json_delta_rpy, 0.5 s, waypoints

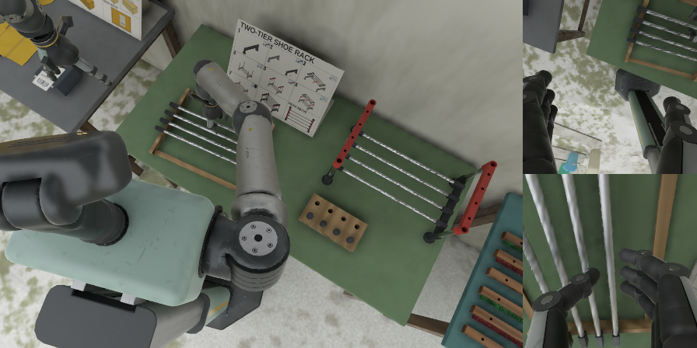R 549 55 75, 0 0 -100, 98 -19 0, 23, tips 0 -21 145, 23 19 146, 0 20 146, -23 19 146. L 430 362 444, -1 0 -100, 0 -100 0, 126, tips 0 76 145, 23 -74 147, 0 -74 147, -23 -74 147. Base. Camera 39 -260 1260, 28 8 -96, 24 -97 -1

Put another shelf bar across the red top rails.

{"right": {"position": {"x": 4.7, "y": 2.8, "z": -30.8}, "rotation": {"roll": 0.1, "pitch": -0.4, "yaw": -0.5}, "grip": 0.15, "thumb": {"thumb_x": 0.0, "thumb_y": 3.5, "thumb_z": 0.0}, "index": {"index_x": 0.0, "index_y": -3.0, "index_z": 0.0}, "middle": {"middle_x": 0.0, "middle_y": -2.5, "middle_z": 0.0}, "ring": {"ring_x": 0.0, "ring_y": -2.5, "ring_z": 0.0}}, "left": {"position": {"x": 0.0, "y": 1.2, "z": -0.4}}}
